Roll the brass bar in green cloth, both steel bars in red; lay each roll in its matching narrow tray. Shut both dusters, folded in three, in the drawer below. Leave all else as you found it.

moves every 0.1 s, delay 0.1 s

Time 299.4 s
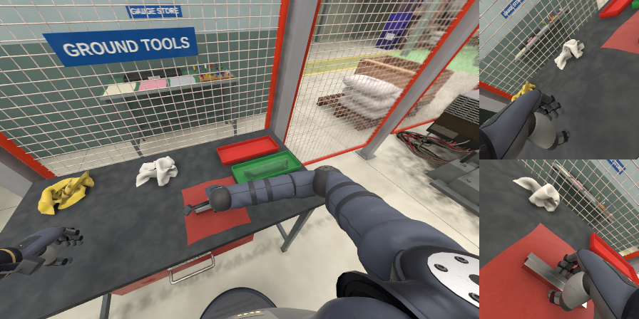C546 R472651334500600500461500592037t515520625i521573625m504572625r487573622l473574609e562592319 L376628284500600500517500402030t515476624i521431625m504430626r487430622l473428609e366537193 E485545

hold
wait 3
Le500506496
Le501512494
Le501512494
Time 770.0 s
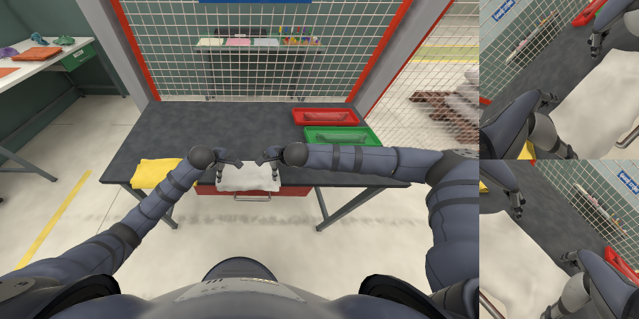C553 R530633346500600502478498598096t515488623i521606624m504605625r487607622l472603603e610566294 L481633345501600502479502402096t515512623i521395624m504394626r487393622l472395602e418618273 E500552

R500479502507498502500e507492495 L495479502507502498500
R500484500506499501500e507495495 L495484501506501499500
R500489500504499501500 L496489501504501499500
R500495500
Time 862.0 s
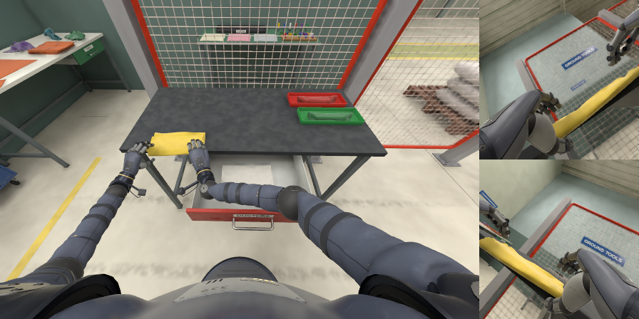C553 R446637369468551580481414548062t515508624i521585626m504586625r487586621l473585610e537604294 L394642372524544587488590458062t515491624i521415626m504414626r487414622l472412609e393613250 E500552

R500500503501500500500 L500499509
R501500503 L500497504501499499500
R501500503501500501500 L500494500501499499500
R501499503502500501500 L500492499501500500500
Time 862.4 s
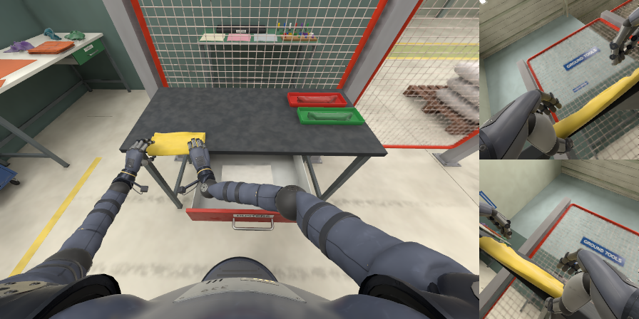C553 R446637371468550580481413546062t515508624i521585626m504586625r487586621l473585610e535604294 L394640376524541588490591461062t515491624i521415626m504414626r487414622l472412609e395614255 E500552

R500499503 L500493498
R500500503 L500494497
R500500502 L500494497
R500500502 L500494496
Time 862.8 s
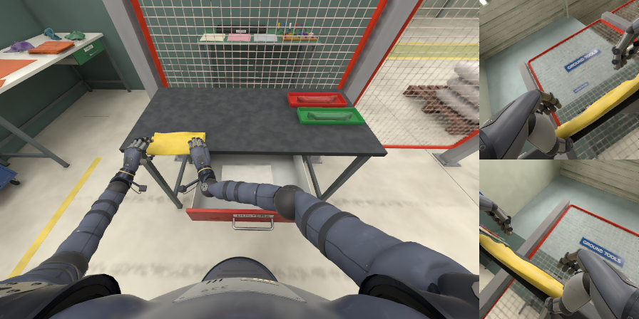C553 R446637372468549581482413545062t515508624i521585626m504586625r487586621l473585610e535603294 L394638375524540588490591461062t515491624i521415626m504414626r487414622l472412609e394613252 E500552

R500500503 L500495495
R500499503 L501495496
R500499503 L502496497
R501500503 L503498498
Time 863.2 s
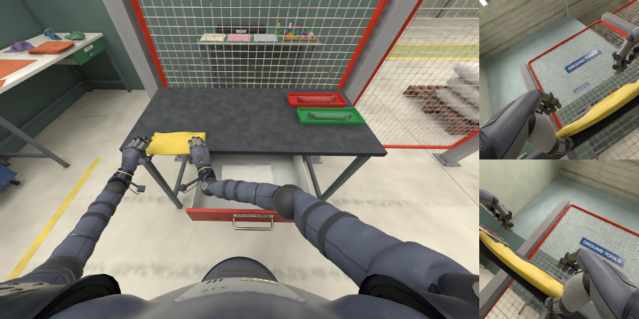C553 R446637374468549581482413545062t515508624i521585626m504586625r487586621l473585610e534603294 L395636373524541588490591461062t515491624i521415626m504414626r487414622l472412609e393613250 E500552

R501500503 L504499501
R501500503 L505500503
R501500503 L505500503
R501499503 L504500503
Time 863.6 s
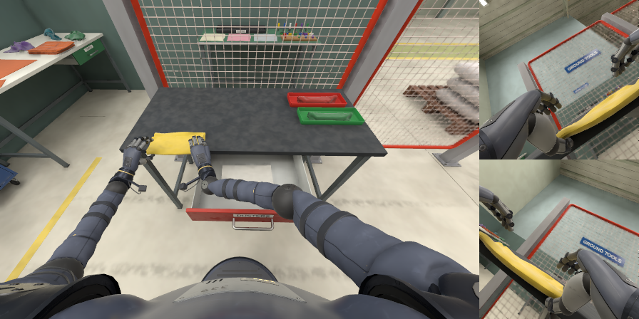C553 R446637375468549581482413545062t515508624i521585626m504586625r487586621l473585610e533602294 L396636374524540588490591461062t515491624i521415626m504414626r487414622l472412609e393613250 E500552

R500499502 L501500504
R500500502 L498500504
R500500502 L496500503
R500499503 L495500503
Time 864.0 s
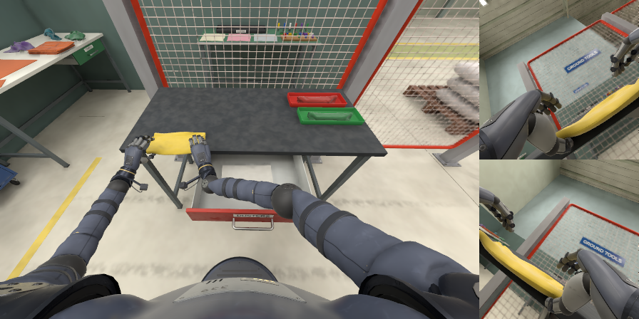C553 R447637376468549581482413545062t515508624i521585626m504586625r487586621l473585610e533602294 L396636375524540588490591461062t515491624i521415626m504414626r487414622l472412609e394613251 E500552

L495499503
R499500501 L495499502
hold
R500500500
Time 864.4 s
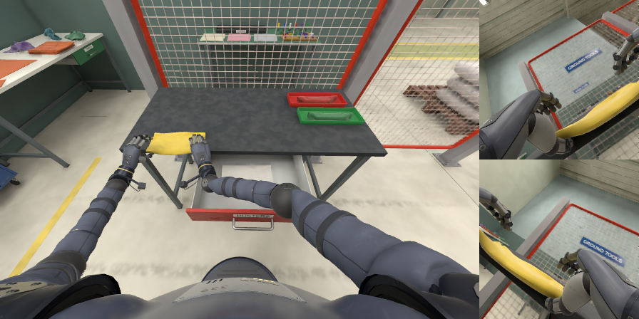C553 R446637377468549581482413545062t515508624i521585626m504586625r487586621l473585610e532602294 L394636376524540588490591461062t515491624i521415626m504414626r487414622l472412609e393612253 E500552

L500500500
hold
L501500500
R500500499 L502500500
R500500497499500500500 L504500499501500500500
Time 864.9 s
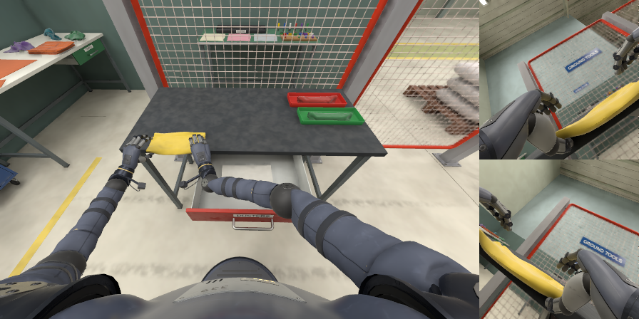C553 R446637377468549581482413545062t515508624i521585626m504586625r487586621l473585610e532602294 L394636376524540588490591461062t515491624i521415626m504414626r487414622l472412609e393612253 E500552

R500500496 L506499499502500500500
R500499495499500500500 L507499499502500499500
R500499496 L507499499
R500500496499500499500 L507500499501500500500
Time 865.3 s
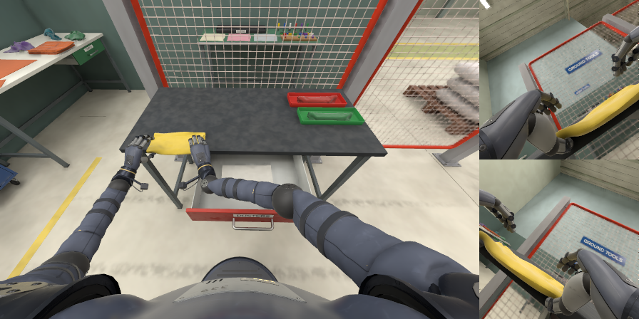C553 R446637375468550580481413547062t515508624i521585626m504586625r487586621l473585610e533602294 L397635376524538589490592463062t515491624i521415626m504414626r487414622l472412609e395614253 E500552

R500501496 L507500500
R500501497 L508500500
R500501498499500500500 L507500500
R499501498 L506500500
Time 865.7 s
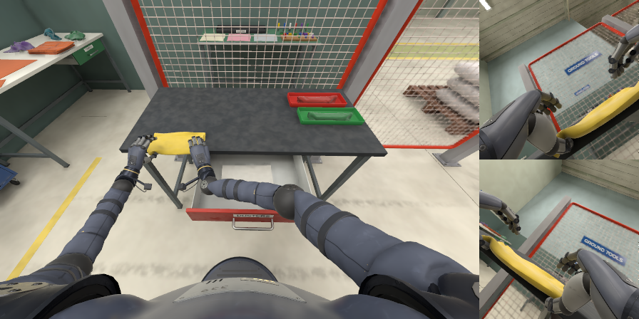C553 R446637374468551580481414547062t515508624i521585626m504586625r487586621l473585610e534603294 L400635376524538589490593464062t515491624i521415626m504414626r487414622l472412609e396615252 E500552

R499501499 L502500500
R500502500499500499500 L498500500
R500503501 L495499500
R500503502 L493499500
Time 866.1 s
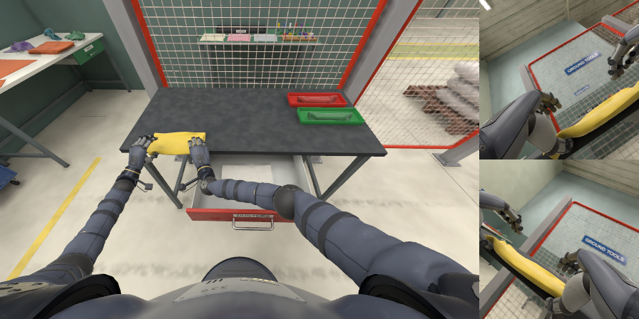C553 R446639374469553579480415549062t515508624i521585626m504586625r487586621l473585610e534603294 L400635376524538589490593464062t515491624i521415626m504414626r487414622l472412609e396615252 E500552

R500503503 L492500500
R500502503499500500500 L492500500
R500500504 L493500500
R500499504 L494500500
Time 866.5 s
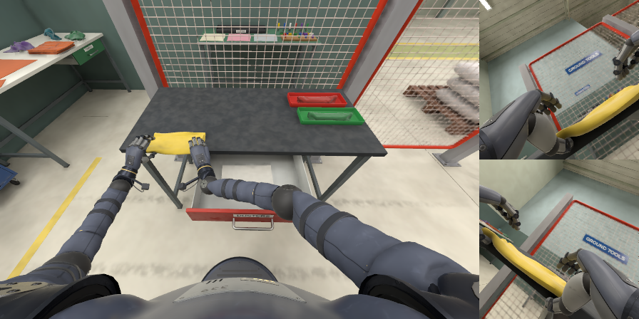C553 R446640375469554578480416550062t515508624i521585626m504586625r487586621l473585610e533603294 L396635376524538589490593464062t515491624i521415626m504414626r487414622l472412609e395614253 E500552

R500499504 L494500500
R500499504 L494499500
R501500504 L495499500
R500500503 L496500500
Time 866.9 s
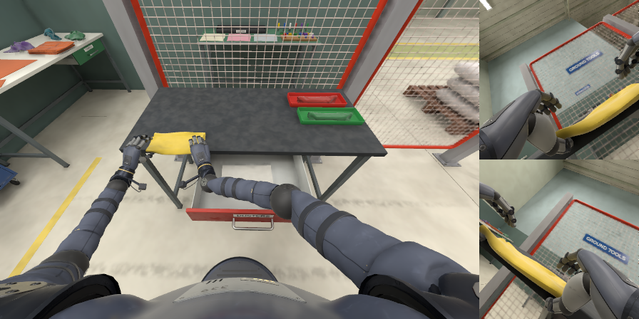C553 R446639377469554579480416550062t515508624i521585626m504586625r487586621l473585610e532602294 L394635376524538589490593464062t515491624i521415626m504414626r487414622l472412609e394613254 E500552

R500500502
hold
hold
hold
R501497500 L500498500498500500500
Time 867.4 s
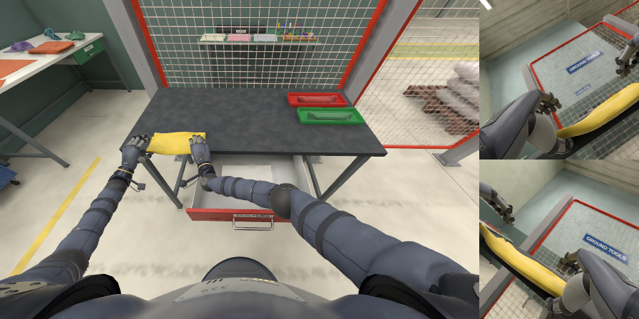C553 R446639377469554578480416550062t515508624i521585626m504586625r487586621l473585610e531602294 L393635376524538589490593464062t515491624i521415626m504414626r487414622l472412609e394613254 E500552

R500494500499500499500 L501497501496500501500
R500492501498500499500 L501496502495500502500
R500491501498500499500 L502496502494500502500
R500491501498500499500 L501494503493500502500
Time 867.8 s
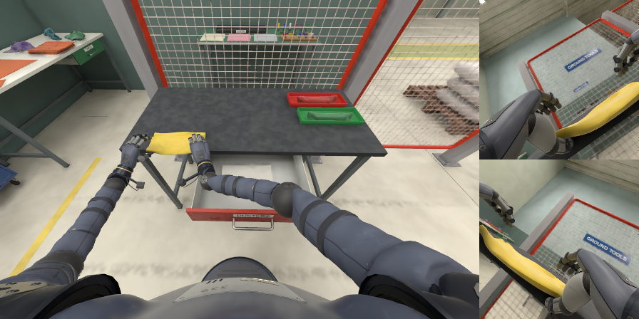C553 R446637378469555578479417551062t515508624i521585626m504586625r487586621l473585610e533601295 L393635377524542587489591459062t515491624i521415626m504414626r487414622l472412609e392611253 E500552

R500490501497500499500 L501494503493500502500
R500490501497500499500e506495507 L502494503492500502500
R499492501497500499500 L502494503492500502500
R499495502497500499500 L502495504493500502500
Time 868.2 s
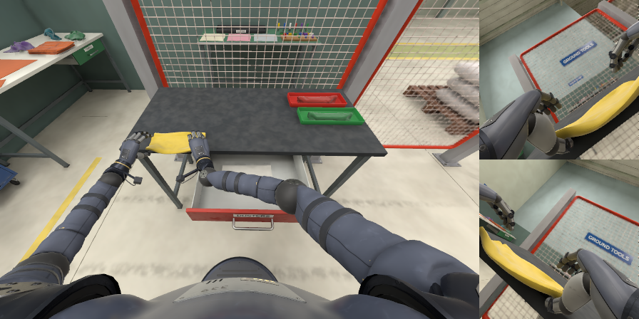C553 R446633378470559575478419554062t515508624i521585626m504586625r487586621l473585610e536600297 L394633378522553582486585449062t515491624i521415626m504415626r487414622l472412609e386607252 E500552

R500497502497500499500 L501498505494500502500
R500499502497500499500 L501499505495500501500
R500500503497500499500 L502499505496500501500
R500499502 L501499505497500501500
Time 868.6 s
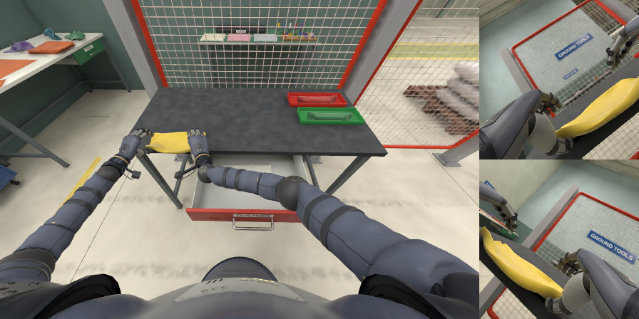C553 R446632379471563572477422558062t515508624i521585626m504586625r487586621l473585610e536598298 L394632380521561576484579441062t515491624i521415626m504414626r487414622l472412609e382602253 E500552

R500499501499500499500 L500500504497500501500
R500500501
hold
hold
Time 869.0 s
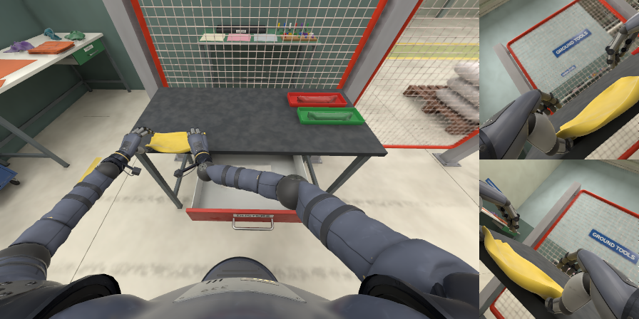C553 R445632380472564571476424560062t515508624i521585626m504586625r487586621l473585610e536598299 L395632381520564574483577438062t515491624i521415626m504414626r487414622l472412609e381600255 E500552

hold
hold
hold
L501499500
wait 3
R501501499t500505500i500496500m500495500r500495500l499501499 L500501499t500495500i500504500m500505500r500505500l500505500
R501502498499500500500l499501499 L500502499
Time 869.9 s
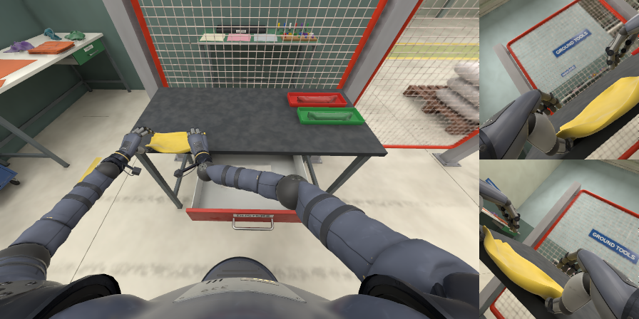C553 R445632379472564571476424560062t515508624i521585626m504586625r487586621l473585610e536598299 L395632381520564574483577438062t515491624i521415626m504415626r487414622l473412609e381600255 E500552

R501502498i500496500m500495500r500495500l499501499 L500502498i500504500m500505500r500505500
R501502498t500504500i500495500m500495500r500495500l499503498 L500502498499500500500t500496500i500505500m500505500r500505500l500504500
R501502498t500504500i500495500m500495500r500495500l499503498 L500502498t500496500i500505500m500506500r500505500l500504500
R501502498t500504500i500495500m500495500r500495500l499506498 L500502498t500496500i500505500m500506500r500505500l500504500
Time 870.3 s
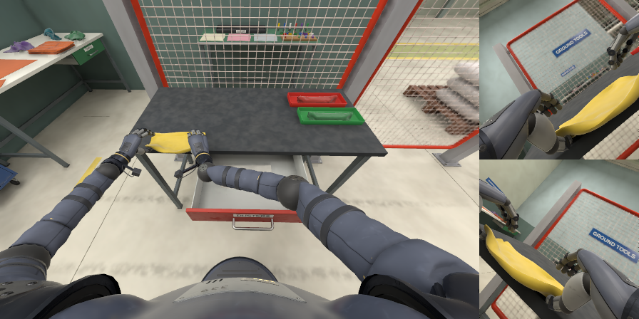C553 R446633379472565571476424560050t515514624i521579626m504579625r487580622l473582611e537599298 L395633380520565573483576437050t515486624i521420626m504421626r487420622l473419609e381600255 E500552

R501502498t500504500i500494500m500495500r500495500l499508498 L500502498t500496500i500506500m500506500r500505500l500504500
R501502498499500500500t500504500i500494500m500495500r500495500 L500502498t500496500i500506500m500506500r500506500l500504500
Rt500504500i500494500m500495500r500495500 L499502498t500496500i500506500m500506500r500506500l500504500
R500501499t500504500i500494500m500495500r500495500 L499502498499500500500t500496500i500506500m500506500r500506500l500504500
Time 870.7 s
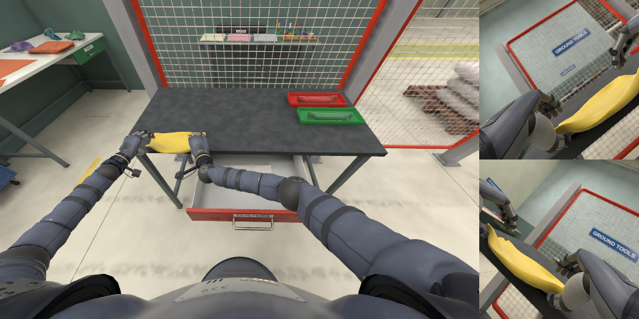C553 R446634378472566570476424561041t515518624i521573626m504574625r487574622l472588610e537599298 L394634380520565573483576437040t515482624i521426626m504428626r487426622l472423609e381600254 E500552

R501502498t499504500i500494500m500495500r500495500 L500502498t499496500i500506500m500506500r500506500l500504500
R501502498t499504500i500494500m500495500r500495500 L500502498t499496500i500506500m500506500r500506500l500505500
R501502498t500504500i500494500m500495500r500495500 L500502498t500495500i500506500m500506500r500506500l500505500
R501503498499500499500t500505500i500494500m500495500r500495500 L500502498t500495500i500506500m500506500r500506500l500505500
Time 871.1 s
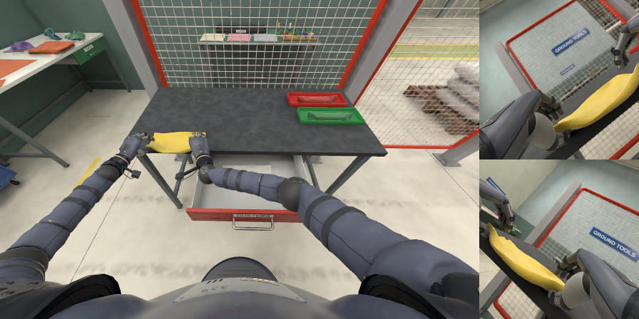C553 R446635377472566570476425561028t515523625i521565626m504567625r487567622l472590609e537600298 L394635379520566573483576437027t515477624i521435626m504436626r487434622l472429609e381600253 E500552

R501503498t500505500i500494500m500495500r500495500 L500502498499500501500t500495500i500506500m500506500r500506500l500505500
R501502498t500505500i500494500m500495500r500495500 L500502498t500495500i500506500m500506500r500506500l500505500
R501502498t500505500i500494500m500495500r500495500 L499502499t500495500i500506500m500506500r500506500l500506500
R501502498t500505500i500494500m500495500r500495500 L500502499t500495500i500507500m500506500r500506500l500506500
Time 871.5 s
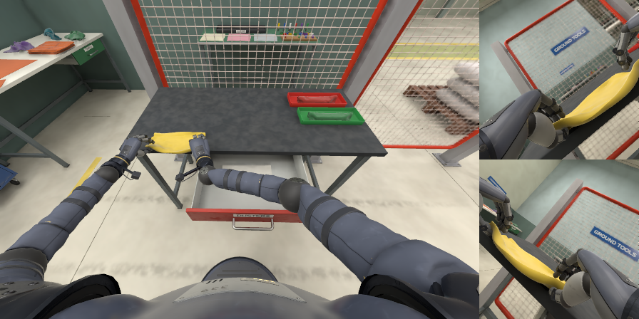C553 R447636376473567569475425562016t515528625i521558626m504561625r487561622l472590609e538600297 L394636378519566572483575436014t515471625i521442626m504443626r487442622l472435609e380600253 E500552

R501502498t500504500i500493500m500495500r500495500 L500502498t500494500i500507500m500506500r500506499l500506500
R501502498499500500500t500505500i500493499m500495500r500495500 L500503498t500494500i500507499m500506499r500506499l500506500
R501502498t500505500i500493498m500495500r500495500 L500502498499500500500t500494500i500507498m500506499r500506500l500506500
R501502499t500505500m500495500r500495500 L499502498t500493499r500505500l500506500
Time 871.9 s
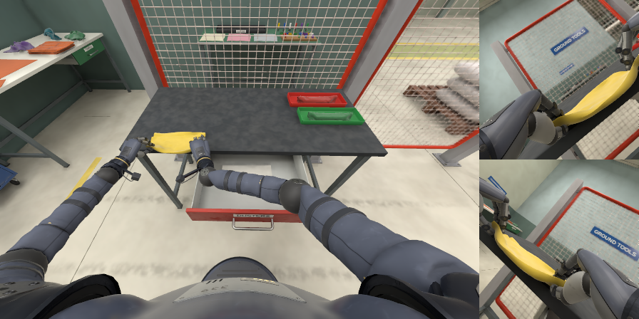C553 R447637375473567569475426562005t515533625i521551626m504555625r487556622l472590609e538601297 L394637377519566572483575436003t515467625i522448626m504450626r487449621l472443610e380600252 E500552

Rt500506499m500495500r500495500 Lt501491497i499505498m500503498l501507500
Rt500508499m500494500r500494500 Lt502476492i498512495m501507496
Rt501509497m500498499 Lt504465484i497519491m501511494
Rt502523492i499489496m501495497 Lt505462481i497522489m501512493
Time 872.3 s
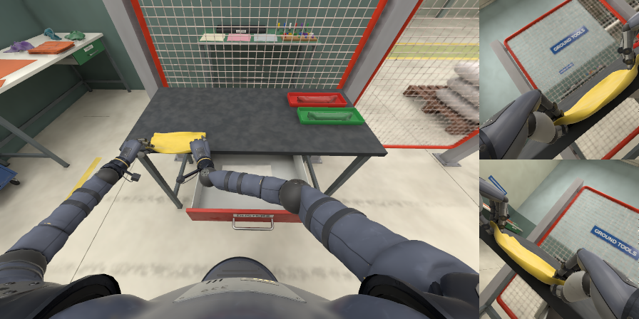C553 R447638375473567569475426562002t515534626i521551626m504550626r487549622l472590609e538601297 L393637377519567572483574435001t515466625i522449626m504450626r487453621l473450610e380600252 E500552

Rt504535484i498481492m501491494l501499500 Li497522490
Rt505538481i497478490m501490494
Rl501499500
Rt505538481l500498501 Lt505462481
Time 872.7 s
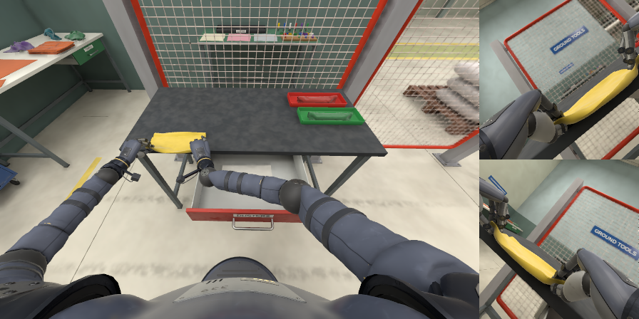C553 R447638375473567569475426562000t515535625i521550625m504550625r487548622l472589609e538601297 L393637377519567572483574435000t515465625i521450626m505450626r487453621l473451610e380600252 E500552

hold
hold
Rl500501500
hold
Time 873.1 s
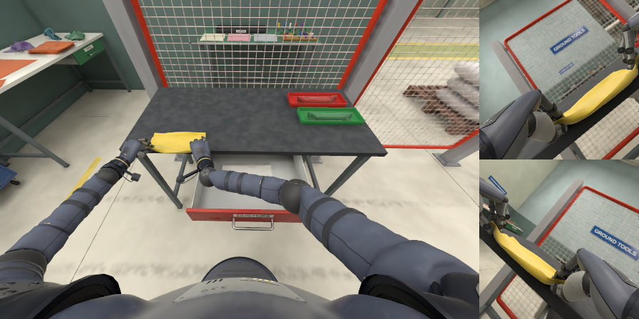C553 R447638375473567569475426562000t515535625i521550626m505550625r487548622l472588610e538601297 L393637377519567572483574435000t515465625i521450626m505450626r487453622l473451610e380600252 E500552

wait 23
R500497499499500500500 L500497499
R500493499 L501493498499500500500
R500489499499500499500 L501489498
R500487497498500499500 L500487497498500501500
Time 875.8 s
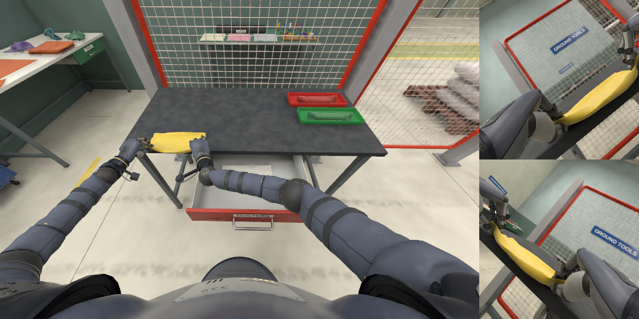C553 R447635375473568568474427563000t515535625i521550626m505550625r487548622l472588610e540600298 L394635376519568571483574435000t515465625i521450626m505450626r487453622l473451610e379598251 E500552

R500486497498500499500 L500486496498500501500
R500485497498500499500e506493507 L500485495498500501500
R501484497498500499500e506492508 L500484495497500501500
R500483496497500499500 L500483495497500500500
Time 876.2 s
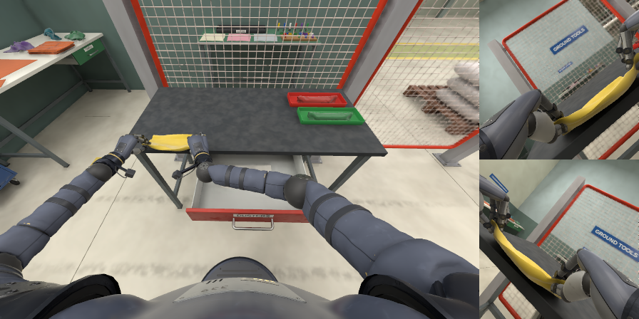C553 R447628373474571566473429566000t515535625i521550626m505550625r487548622l472588610e542598300 L394628374518571568482571432000t515465625i521450626m505450626r487453622l473451610e374592249 E500552

R500481495497501499500 L500481494497500500500
R500480494497501499500 L500481493497501501500
R500483495497501499500 L500482495498501501500
R501488496 L500487496498500501500
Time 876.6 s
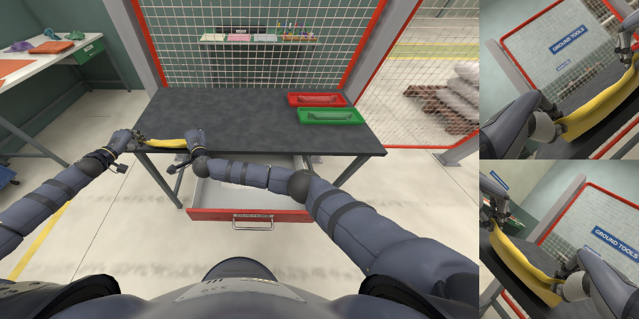C553 R447620371476574563473433569000t515535625i521550626m505550625r487548622l472588610e544595302 L393620372518573565481568429000t515465625i521450626m505450626r487453622l473451610e368583248 E500552

R501493498 L500493498
hold
hold
hold
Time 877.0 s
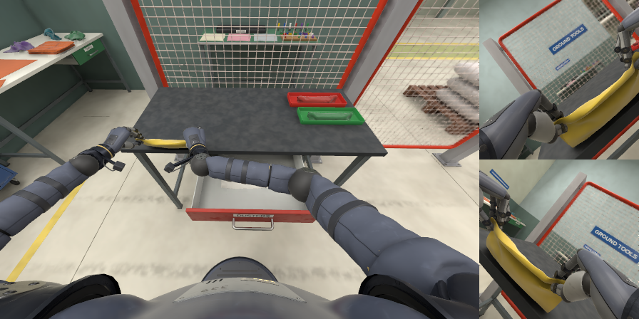C553 R447619370476574562473433569000t515535625i521550626m505550625r487548622l472588610e544595303 L393619371517574565480567428000t515465625i521450626m505450626r487453622l473451610e367580247 E500552

hold
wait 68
R500494500499501499500e500492505 L501494499499500500500
R500489499497501499500e500486509 L501489498498499500500
R499486497496501499500e500483510 L500486497497499501500
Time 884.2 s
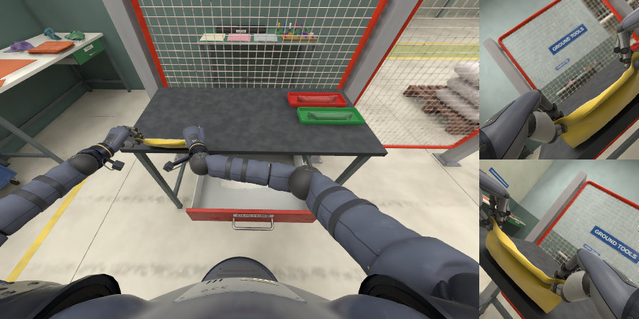C553 R447616370477576561473435571000t515535625i521550626m505550625r487548622l472588610e544592304 L394616371517575564481566427000t515465625i521450626m505450626r487453622l473451610e366578247 E500552

R500486495496501499500e500486508 L501485495496500501500
R500485495497502499500e499487507 L501485494496500501500
R501487494496502498500e499486507 L501487493496499501500
R503489491495502498500e501485507 L504489491495500501500
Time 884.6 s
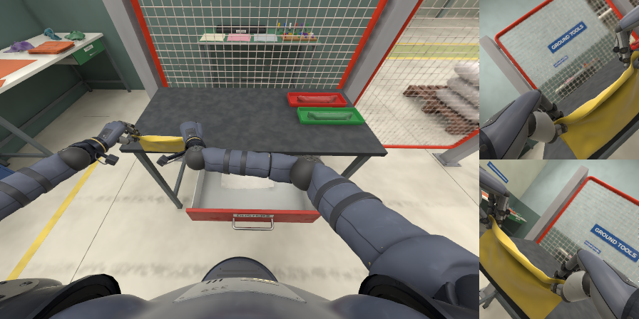C553 R447611368480580557474440575000t515535625i521550626m505550625r487548622l472588610e544586308 L394610368515579559480561423000t515465625i521450626m505450626r487453622l473451610e363567247 E500552

R507491489495503498500e503489506 L508490489494501502500
R513493488494504498500e507494504 L512492487494501502500
R518493486494504498500 L517494485494500501500
R521495486495503498500 L521497485495500501500
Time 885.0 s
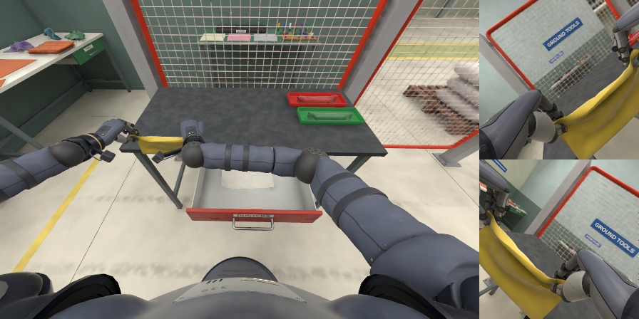C553 R452608363485584552476446581000t515535625i521550626m505550625r487548622l472588610e546583310 L398607363514584553479555419000t515465625i521450626m505450626r487453622l473451610e361558247 E500552

R522498486495503499500 L522499485495500502500
R525500486495503499500 L525500486495499502500
R528502487495502499500e524501500 L529501486495499501500
R531502487495501499500e527499500 L533502486495499501500
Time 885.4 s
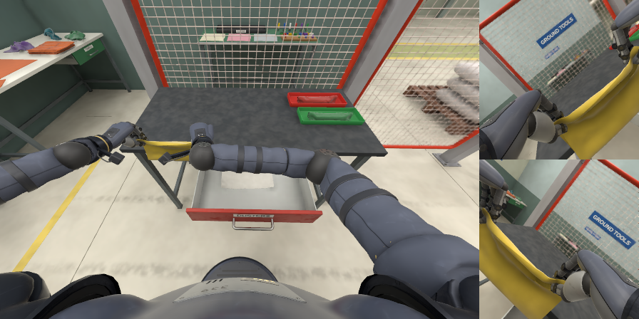C553 R462607356488588546479452585000t515535625i521550626m505550625r487548622l472588610e553584310 L408607357512588546478548415000t515465625i521450626m505450626r487453622l473451610e361555246 E500552

R534501487495501498500 L535502486495499501500m500512494
R536502486495502498500 L537502486496499501500
R538503486495502499500e532509490 L538502486496499501500
R539504487495501499500e534507489 L538503486495498501500i498522489
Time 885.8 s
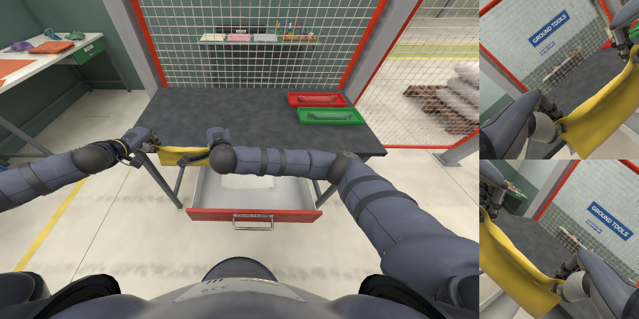C553 R480608349491592539480460589000t515535625i521550626m505550625r487548622l472588610e570586307 L426608349509591540480541411000t514465625i520450626m502451626r487453622l473451610e362559251 E500552

R539504487496501499500e534502490 L539504487495498501500e508512523
R538504486496502499500e534500489 L539504487495499501500
R538505486495502498500e533499487 L539504486496499501500t505461481
R536505486495502498500e532499486 L537505485496499501500
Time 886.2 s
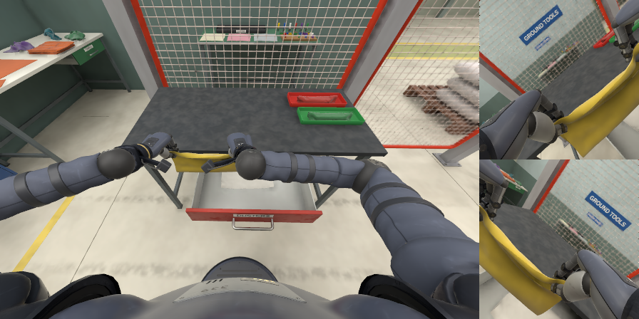C553 R497610343493594533482466592000t515535625i521550626m505550625r487548622l472588610e586586302 L443610343507594534481534408000t514465625i521450626m502451626r487453622l473451610e366565262 E500552

R534505486495502499500e531497486 L535505486495499501500
R531506486495501499500e529496486 L532505486495498502500
R529506486495501499500 L529506486495498502500
R528507485494502499500 L528508485494499501500
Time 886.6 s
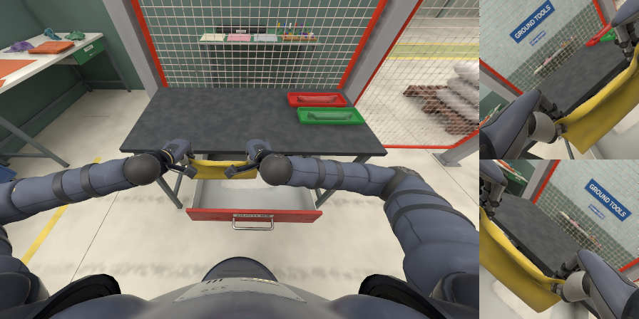C553 R512613336495596526483473595000t515535625i521550626m505550625r487548622l472588610e599585295 L457613337504596527483527405000t514466625i521450626m502451626r487453622l473451610e374572274 E500552

R528509485493502498500 L528510484493499501500
R527512484493501498500 L528511484493498501500
R527514484493501499500 L527513484493498501500
R525515484493502499500e521493482 L525515484493498501500
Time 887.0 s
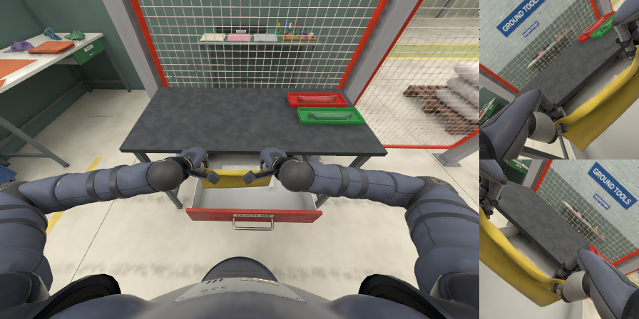C553 R524618329497599516485483597000t515535625i521550626m505550625r487548622l472588610e609584286 L470618329503599517485517403000t514466625i521450626m502451626r487453622l473451610e384581284 E500552

R522515485493502499500 L522516485493499502500
R517515486493502499500 L517516486493499502500
R513516487493502499500 L513515487493498501500e515509509
R509515490493501499500 L508515489493499501500
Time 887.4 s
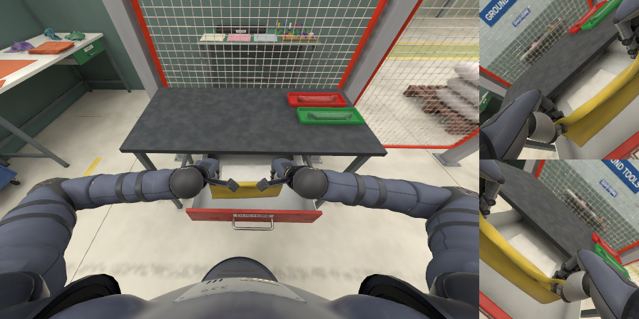C553 R532625322499600506488494599000t515535625i521550626m505550625r487548622l472588610e616582280 L478625322501600506487506401000t514466625i521450625m502451626r487453622l473451610e393587290 E500552

R505515491493500499500 L505514491493499501500
R504515491493501498500 L504515492493499501500
R503515492493501498500 L503515492493499501500
R502515494493501499500 L502515493493500501500
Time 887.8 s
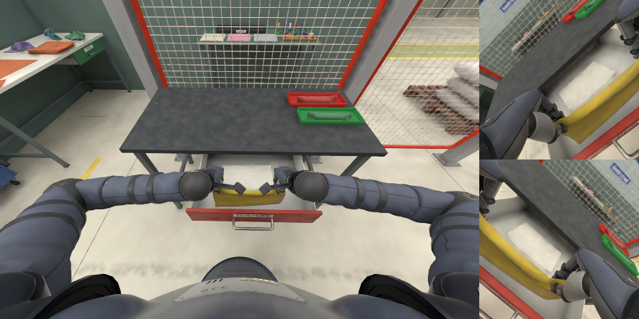C553 R534631318500600497489503599000t515535625i521550626m505550625r487548622l472588610e616583279 L480631319499600497488497401000t514466625i521450625m502451626r487453622l473451610e396589290 E500552

R502514494493500499500 L501514494493500501500
R501512495494500499500 L501512496494499500500
R500509497496501500500 L501509497496499500500
R500505499498500500500 L500505499
